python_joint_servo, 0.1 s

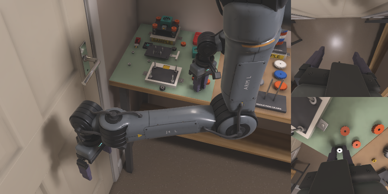R joints -28 15 -33 107 17 -75 49, 190 -126 16, 0 0 -100, -48 -88 0, 22. L joints -10 -6 31 101 -27 -90 -4, 330 380 71, 0 0 -100, 0 -100 0, 94. Torso joints 786. Base. Camera -23 729 852, 33 -61 -72, -88 -47 0
right.servo_j([-0.489, 0.256, -0.584, 1.870, 0.289, -1.315, 0.849])
right.gripper.move(0.022)
left.servo_j([-0.168, -0.101, 0.534, 1.767, -0.468, -1.572, -0.075])
left.gripper.move(0.094)
torso.move(0.786)
base.move(0.000, 0.000, 0.000)

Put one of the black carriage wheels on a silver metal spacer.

right.servo_j([-0.490, 0.267, -0.593, 1.894, 0.299, -1.333, 0.851])
right.gripper.move(0.012)
